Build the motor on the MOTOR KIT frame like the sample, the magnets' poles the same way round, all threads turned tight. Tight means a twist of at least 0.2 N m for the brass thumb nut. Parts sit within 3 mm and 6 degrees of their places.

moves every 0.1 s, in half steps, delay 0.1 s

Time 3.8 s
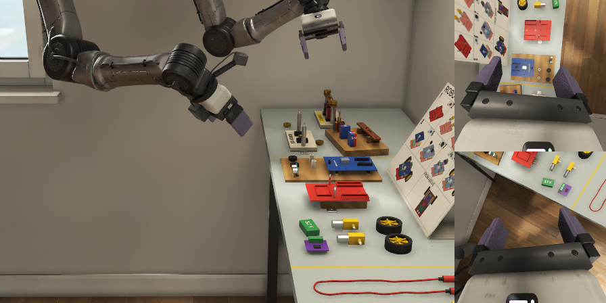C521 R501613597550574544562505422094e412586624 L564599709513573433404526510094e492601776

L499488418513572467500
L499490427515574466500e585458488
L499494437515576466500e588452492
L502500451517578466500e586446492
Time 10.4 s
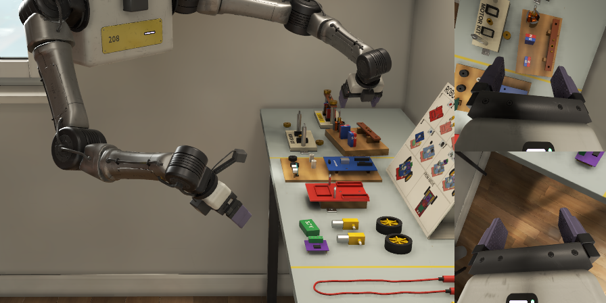C521 R501666597550574545562505422094e412639624 L594645744489578561599500517081e554586780

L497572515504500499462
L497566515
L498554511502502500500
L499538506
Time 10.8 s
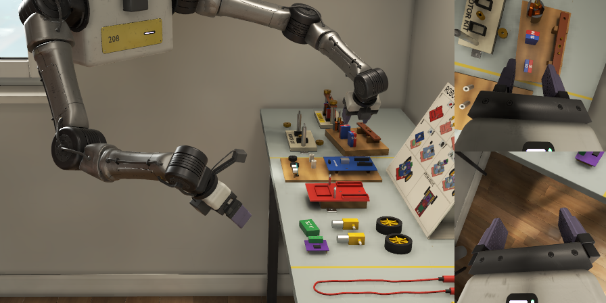C521 R501666597550574544562505422094e412639624 L593658746489577563599500517050e553591778

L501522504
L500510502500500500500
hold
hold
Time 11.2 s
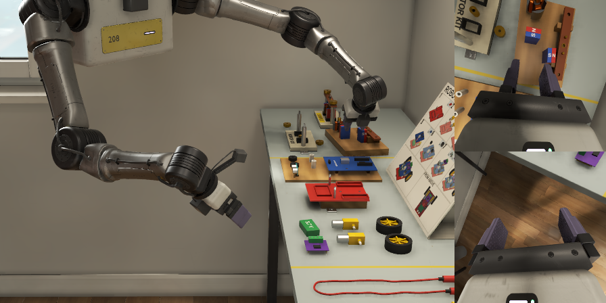C521 R501666597550574544562505422094e412639624 L593663747490577564599499516039e552594777

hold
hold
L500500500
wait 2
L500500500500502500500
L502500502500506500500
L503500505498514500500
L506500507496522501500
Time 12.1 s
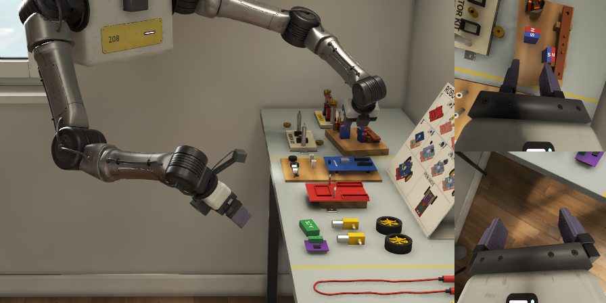C521 R501666597550574545562505422094e412639624 L593663747491577564599499515039e552594777

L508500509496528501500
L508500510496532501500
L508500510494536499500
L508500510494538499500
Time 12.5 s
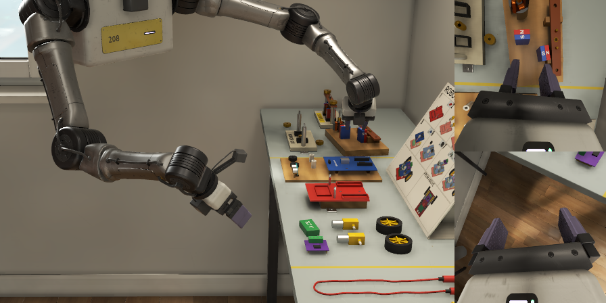C521 R501666597550574545562505422094e412639624 L595663749505579562600500492039e552592781

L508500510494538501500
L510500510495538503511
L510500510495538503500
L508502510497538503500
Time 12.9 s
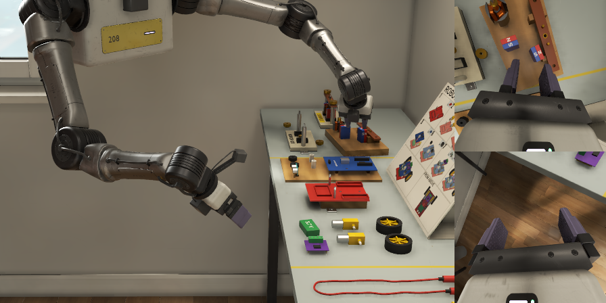C521 R501666597550574545562505422094e412639624 L597663752521581554593500464039e551589789

L508502510497536503500
L508500509495536503500e494480530
L508498509495538503500
L508498509495538503500
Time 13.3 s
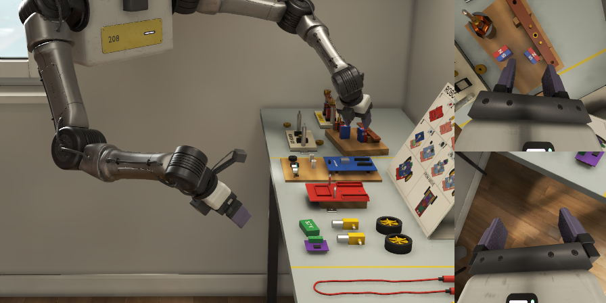C521 R501666597550574545562505422094e412639624 L598663754533584544580500441050e549586795

L506502509497538505500
L506502509497538505500
L506500509497538505500
L506500509497538505500
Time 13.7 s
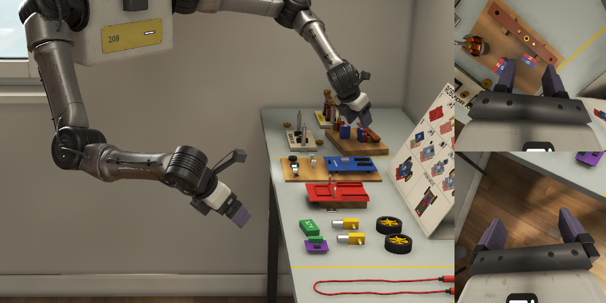C521 R501666597550574545562505422094e412639624 L600664756541586531560501420050e547583802

L506500509497536505500
L506500507497534505500
L503500505497530503500
L503500505498522502500
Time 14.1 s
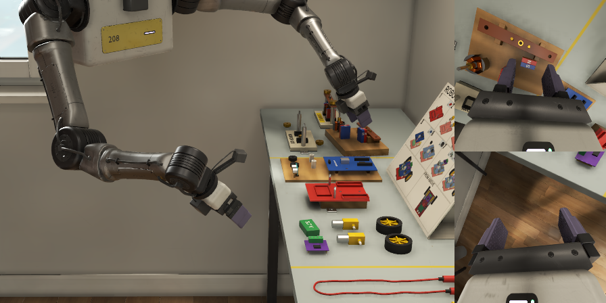C521 R501666597550574545562505422094e412639624 L601663757544588518538500407050e544581808

L503500503498516502500
L502498502500510502500
hold
L500500500500500500500
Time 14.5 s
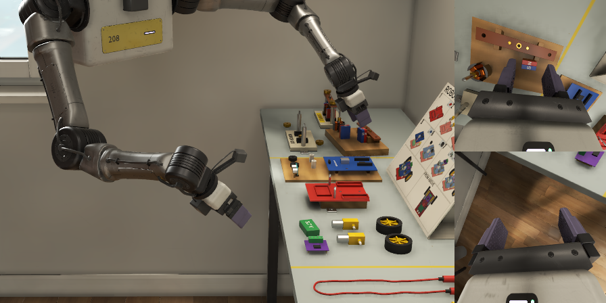C521 R501666597550574545562505422094e412639624 L601663758545588513527501404050e543580810

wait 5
L504510501
L509520504
L513534503
L513540505
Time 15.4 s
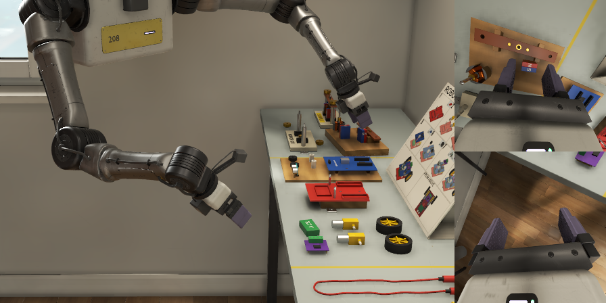C521 R501666597550574545562505422094e412639624 L602665758545588513528500404050e544581809

L511534504
L507522503
hold
L500504500
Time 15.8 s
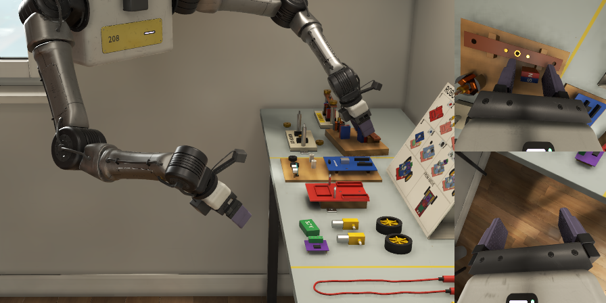C521 R501666597550574544562505422094e412639624 L605672759545588513528500404050e545584806

hold
L500500500500500500460
L500500500500500500460
L500500500500500500460
L500500500500500500460
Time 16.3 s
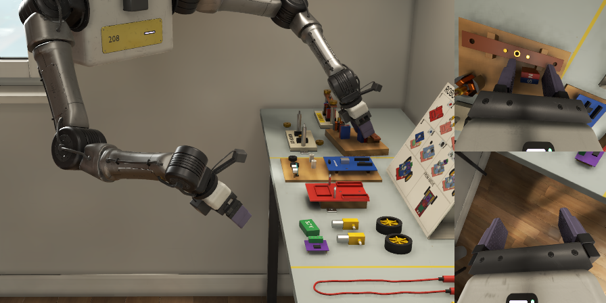C521 R501666597550574545562505422094e412639624 L605673759545588513528500404045e545584806

L500500500500500500464
hold
hold
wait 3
L500490500
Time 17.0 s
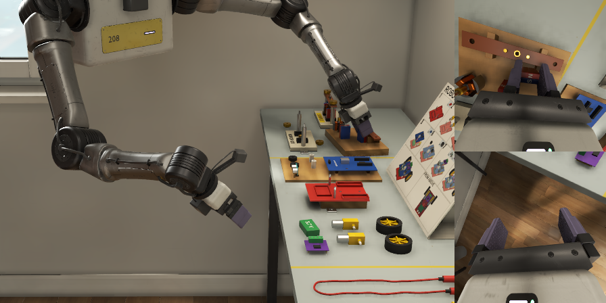C521 R501666597550574545562505422094e412639624 L605673759545588513528500404030e545584806

L500478500500498500500
L498472502500488500500
L493472506500478500500
L489476506500468500500
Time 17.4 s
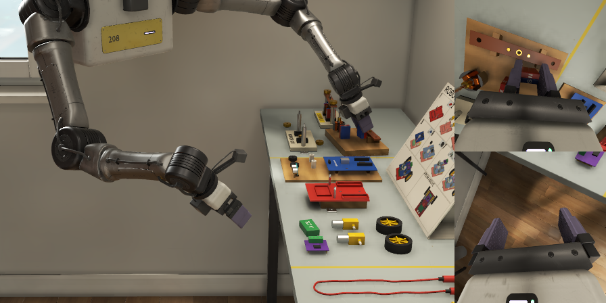C521 R501666597550574545562505422094e412639624 L604669759544588516533500406030e544583807

L487482507500464500500
L487486507500462500500
L488486509500462500500
L488486509500462500500e506494491
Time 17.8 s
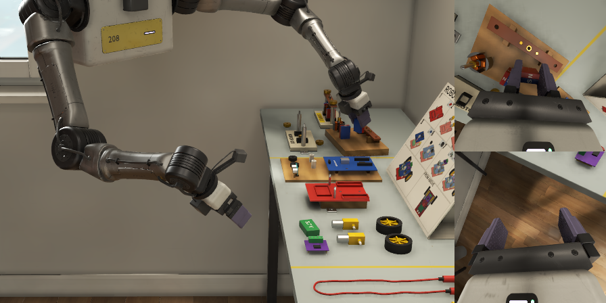C521 R501666597550574544562505422094e412639624 L602665761538588527557500418030e545582807

L487486507500460500500
L487486507500460500500
L485488507500462500500
L483488508500462500500
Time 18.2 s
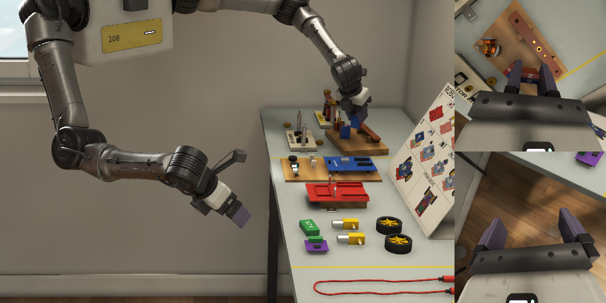C521 R501666597550574544562505422094e412639624 L599662762531588535576500435030e546581805

L485486507500462500500
L487486507500462500500
L485486507500462500500
L485486505500462500500
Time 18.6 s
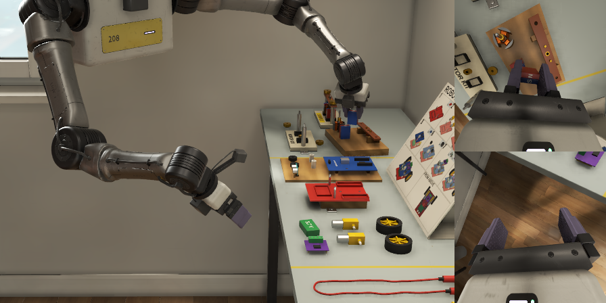C521 R501666597550574545562505422094e412639624 L595659764518588543592500461030e546581805

L485486505500462500500
L485486505500462500500
L485486507500460500500
L485486507500460502500
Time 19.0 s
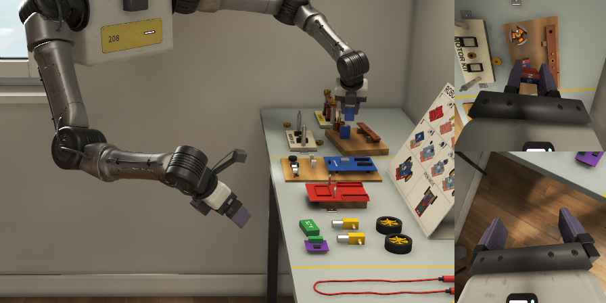C521 R501666597550574545562505422094e412639624 L592656765506589546599500489030e546581804

L485486505500462502500
L484486503500462500500
L485488505500462500500
L485490507500462500500
